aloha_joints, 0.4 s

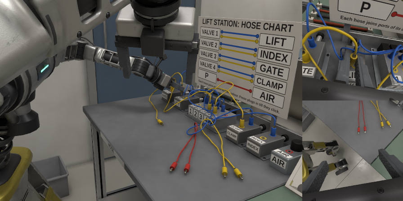R joints 134 68 -100 111 134 -85 -24, 358 -206 317, 10 51 -85, 96 -28 -5, 100. L joints 64 78 -78 107 22 -45 -105, 553 433 93, 84 21 -49, 25 -97 0, 12. Torso joints 384. Base. Camera 287 -673 431, 12 94 -33, 99 -12 0
[1.113, 1.368, -1.360, 1.876, 0.382, -0.777, -1.832, 0.11, 2.346, 1.190, -1.749, 1.934, 2.332, -1.492, -0.411, 0.91, 0.384, 0.000, 0.000, 0.000]

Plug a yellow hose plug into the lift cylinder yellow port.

[1.122, 1.311, -1.354, 1.841, 0.382, -0.804, -1.839, 0.00, 2.346, 1.190, -1.749, 1.935, 2.332, -1.492, -0.410, 0.91, 0.384, 0.000, 0.000, 0.000]
